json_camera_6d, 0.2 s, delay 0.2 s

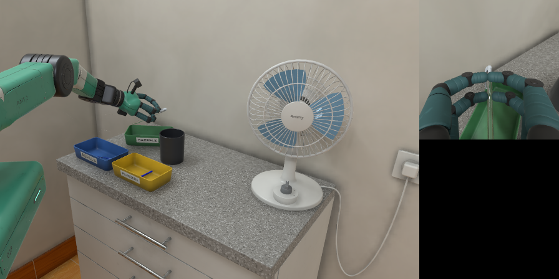R -193 -104 1316, 74 22 64, 43 58 -69, 0, tips 18 -8 130, 18 5 130, -18 11 130, -18 -10 131. Camera 573, 4 -91 -41
{"arm": {"position": [-0.193, -0.104, 1.316], "rotation": [0.523, -0.784, -0.334, 0.428, 0.581, -0.692], "gripper": 0.000, "thumb": [0.018, -0.008, 0.130], "index": [0.018, 0.005, 0.130], "middle": [-0.018, 0.011, 0.130], "ring": [-0.018, -0.010, 0.131]}}

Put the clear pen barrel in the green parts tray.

{"arm": {"position": [-0.195, -0.068, 1.335], "rotation": [0.465, -0.828, -0.313, 0.480, 0.533, -0.697], "gripper": 0.000, "thumb": [0.018, -0.007, 0.130], "index": [0.018, 0.003, 0.129], "middle": [-0.018, 0.008, 0.129], "ring": [-0.018, -0.007, 0.129]}}
